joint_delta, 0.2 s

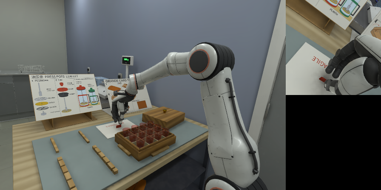R joints 9 16 96 -3 37 -19, 717 -70 911, 0 0 -100, 100 -7 0, 13, tips 22 49 177, 34 84 178, 9 83 178, -14 56 93, -31 56 84. Torso joints 370. Base. Camera 4 405 1278, 71 -66 -23, -67 -74 6

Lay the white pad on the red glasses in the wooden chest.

R500499504502493501501t500500500i500500500m500500500r499501501l500500500 B500500500
